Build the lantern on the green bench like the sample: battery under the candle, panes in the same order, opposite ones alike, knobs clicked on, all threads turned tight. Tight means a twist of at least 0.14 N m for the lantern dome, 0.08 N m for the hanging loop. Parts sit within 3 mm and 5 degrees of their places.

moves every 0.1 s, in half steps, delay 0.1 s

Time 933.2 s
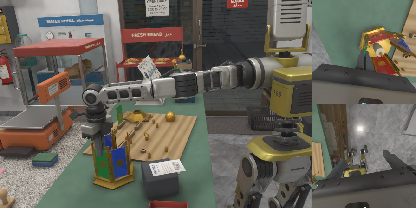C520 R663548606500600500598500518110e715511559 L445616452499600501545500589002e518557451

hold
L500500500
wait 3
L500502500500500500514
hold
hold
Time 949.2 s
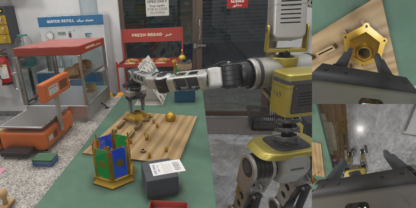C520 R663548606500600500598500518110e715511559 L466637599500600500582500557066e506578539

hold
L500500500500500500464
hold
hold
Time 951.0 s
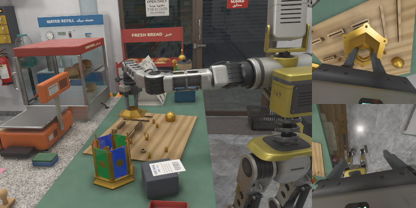C520 R663548606500600500598500518110e715511559 L463617563499600500576501565043e496566498

L491458389500492497500
L491458389499492499500
L489458391500490500500e533462424
L489460391500490500500e539468427
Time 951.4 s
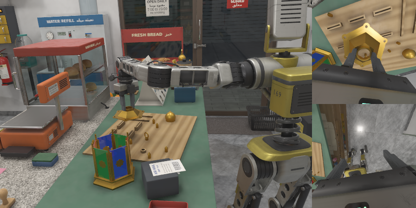C520 R663548606500600500598500518110e715511559 L461608539500600500571500570043e501555478

L491460389500490500500e540472434
L491460389500490500500e541478438
L491464389500490500500e542484442
L489472388499490499500
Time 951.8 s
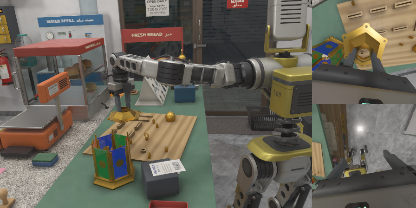C520 R663548606500600500598500518110e715511559 L459600515500600501565500576043e510549463

L489480388497490500500
L491486392499492501500
L491494405500492500500
L494504440
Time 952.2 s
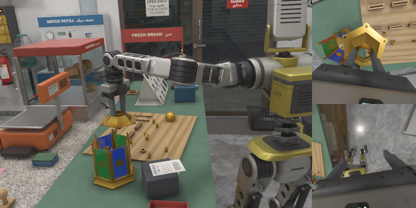C520 R663548606500600500598500518110e715511559 L457595490500600500560500580043e519546453

L497512476
hold
hold
L501498501500498500500
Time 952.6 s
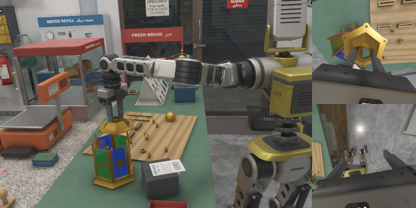C520 R663548606500600500598500518110e715511559 L456597482500600500558500581043e521546451

Le499508499
L500500500
hold
hold
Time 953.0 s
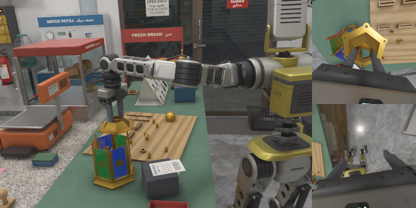C520 R663548606500600500598500518110e715511559 L456597482500600500558500582043e521547450

hold
L498500489
L494500476
L490502463
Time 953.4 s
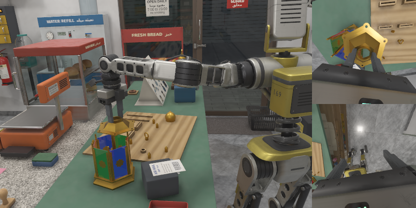C520 R663548606500600500598500518110e716511559 L456597481500600500558500582043e521547450

L489502456
L488502454
L488504454
L489506458
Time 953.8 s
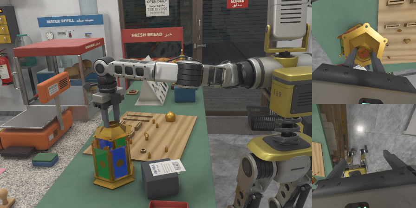C520 R663548606500600500598500518110e716511559 L453598471500600500558499582043e522548449

L490506466
L495508480
L500510494
hold
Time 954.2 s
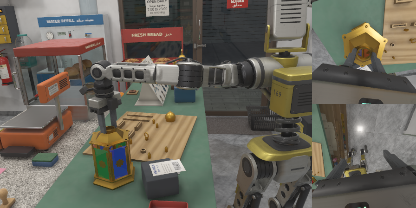C520 R663548606500600500598500518110e716511559 L452600465500600500558500582043e522549449

hold
L500498500
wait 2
L500504500
L500508500
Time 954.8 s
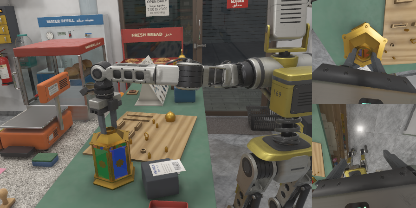C520 R663548606500600500598500518110e716511559 L452601465500600500558500582043e522549449

L500512500
L500512500
L500510500
L500510500
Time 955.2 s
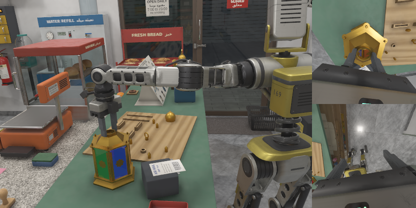C520 R663548606500600500598500518110e716511559 L452603465500600500558500582043e522550449

hold
hold
hold
L500500500500500500514
hold
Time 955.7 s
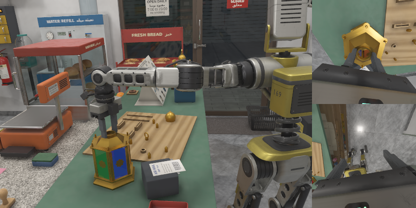C520 R663548606500600500598500518110e716511559 L452604465500600500558500582043e522550448

hold
hold
L501492501
L503476503
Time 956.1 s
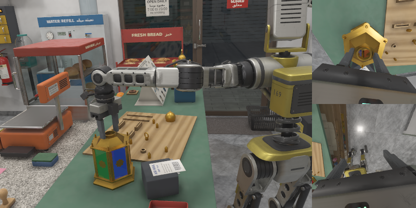C520 R663548606500600500598500518110e715511559 L452604465500600500558500582057e522550448

L523470517500502500473e515492489
L552480539
L575494556500504500500
L585504563500504500500
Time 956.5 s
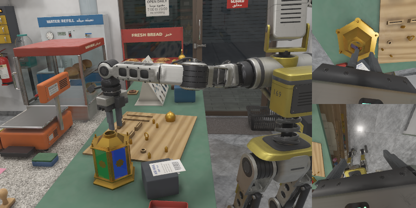C520 R663548606500600500598500518110e716511559 L459600471500600500559500581030e525548446

L584522562500504500500
L577542557e528512480
L562564547501504499500
L545586535
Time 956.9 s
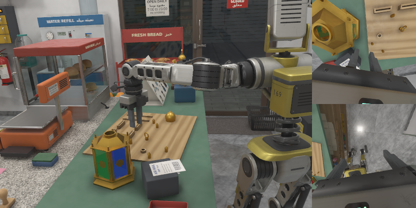C520 R663548606500600500598500518110e715511559 L477606484499600500561501579030e534548441

L534600526
L530602524e490532498
L525584518500502500500
L514554509
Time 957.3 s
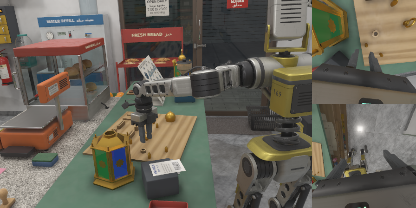C520 R663548606500600500598500518110e716510559 L484627489500600500562500579030e533553440

L506528503
L501510501
hold
hold
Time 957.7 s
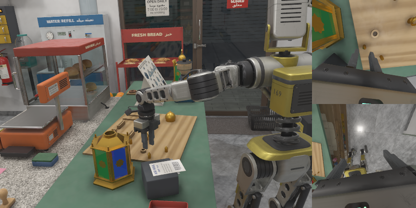C520 R663548606500600500598500518110e716510559 L485632490500600500562500578030e532555440

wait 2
L500514500
L499528501
L499538501
L499544501e491518502
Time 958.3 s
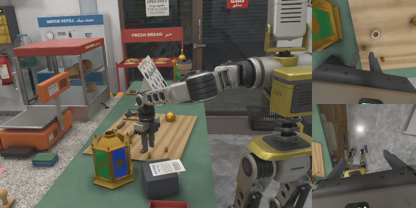C520 R663548606500600500598500518110e716510559 L485636491500600500562500578030e531556440

L501540501
L500532500
L500518500
hold
